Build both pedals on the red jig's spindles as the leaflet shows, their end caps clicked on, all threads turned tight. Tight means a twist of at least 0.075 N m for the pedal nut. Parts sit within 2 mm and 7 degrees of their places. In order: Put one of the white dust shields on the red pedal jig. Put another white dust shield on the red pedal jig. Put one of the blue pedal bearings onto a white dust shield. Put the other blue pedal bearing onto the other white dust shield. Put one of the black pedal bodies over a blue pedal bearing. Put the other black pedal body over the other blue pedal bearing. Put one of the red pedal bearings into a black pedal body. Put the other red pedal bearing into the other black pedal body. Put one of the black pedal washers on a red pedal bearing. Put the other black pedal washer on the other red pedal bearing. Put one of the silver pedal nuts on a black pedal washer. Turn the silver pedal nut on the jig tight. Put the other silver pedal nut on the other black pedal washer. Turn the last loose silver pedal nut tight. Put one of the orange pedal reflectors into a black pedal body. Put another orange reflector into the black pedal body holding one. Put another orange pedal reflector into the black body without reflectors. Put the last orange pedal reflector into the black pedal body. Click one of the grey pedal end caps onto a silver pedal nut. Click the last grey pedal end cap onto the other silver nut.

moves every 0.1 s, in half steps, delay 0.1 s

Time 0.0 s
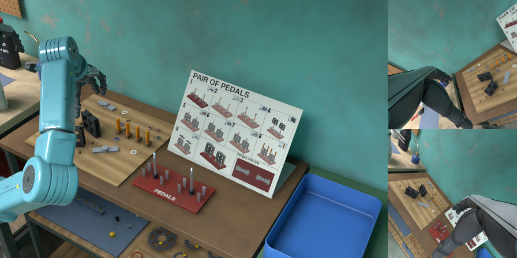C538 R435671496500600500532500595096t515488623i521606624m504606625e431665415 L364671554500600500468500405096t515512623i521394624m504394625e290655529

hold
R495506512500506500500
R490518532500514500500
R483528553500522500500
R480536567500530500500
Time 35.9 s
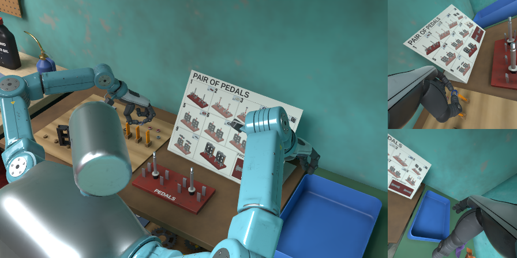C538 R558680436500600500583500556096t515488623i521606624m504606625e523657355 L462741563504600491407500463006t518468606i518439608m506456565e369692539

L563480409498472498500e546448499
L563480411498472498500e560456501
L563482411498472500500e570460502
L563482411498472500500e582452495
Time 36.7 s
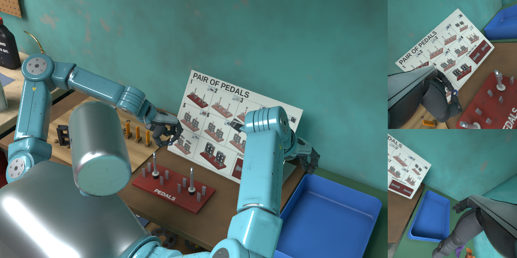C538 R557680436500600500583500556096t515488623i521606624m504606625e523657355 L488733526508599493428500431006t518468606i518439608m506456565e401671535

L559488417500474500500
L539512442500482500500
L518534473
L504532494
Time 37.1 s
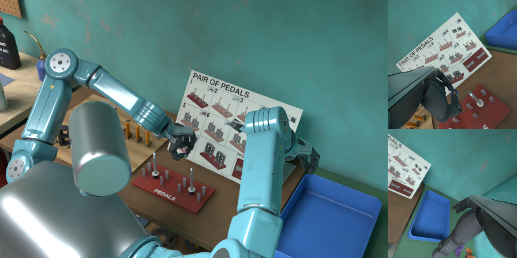C538 R558680436500600500583500556096t515488623i521606624m504606625e523657355 L498733511508599494440500420006t518468606i518439608m506456565e417666527

Lt500500499
Lt500501500i500503498m500500501
hold
Li500502499m500500502
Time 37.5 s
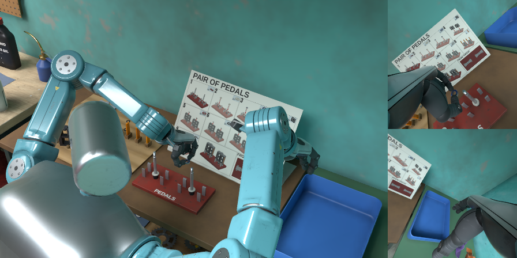C538 R557680436500600500583500556096t515488623i521606624m504606625e523657355 L499736511508599494440500420006t518469606i518440607m506456565e418666528

Lt500499500i500502500
hold
hold
L500500500500498500500
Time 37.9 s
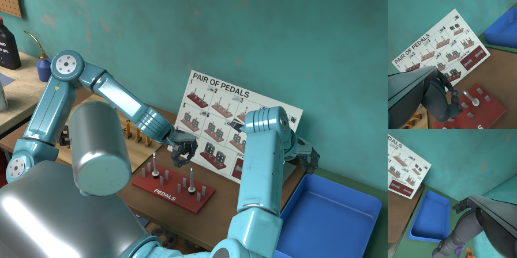C538 R557680436500600500583500556096t515488623i521606624m504606625e523657355 L498736511508599494440500420006t518469607i518440608m506456567e417667528

Lt500498499i501503499m500501501
hold
L508500494
L521502487498500498500
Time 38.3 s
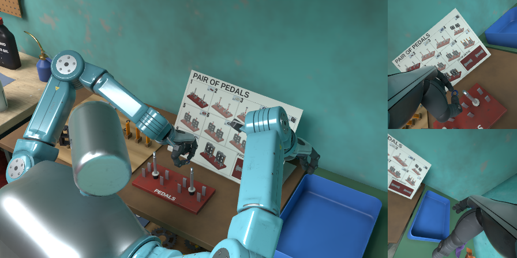C538 R557680436500600500583500556096t515488623i521606624m504606625e523657355 L499736511508599494440500420005t518469607i519440608m506456568e418666527

L525506483496500498500
L517512489
L506514496
L500516500
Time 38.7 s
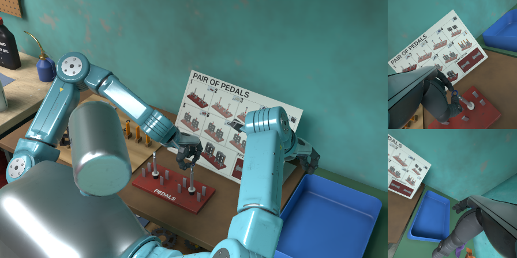C538 R558680436500600500583500556096t515488623i521606624m504606625e523657355 L503738508509599492440499420005t518468607i519440608m506457568e422668527

L500522500498500498500
L500532500498500496500e506512506
L498536502496500492500e501516510
L498534502495500490500e497518514
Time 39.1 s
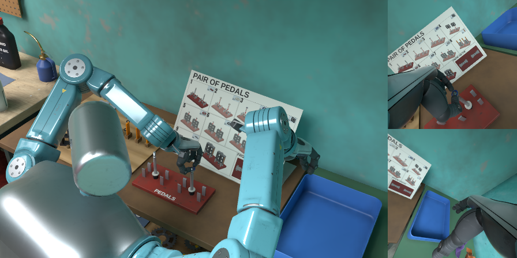C538 R557680436500600500583500556096t515488623i521606624m504606625e523657355 L503743508511599491440500420005t518468607i519440608m506457568e423670528

L498528502493500490500
L500522500491500487500
L500520500491500487500
L500518500491500487500
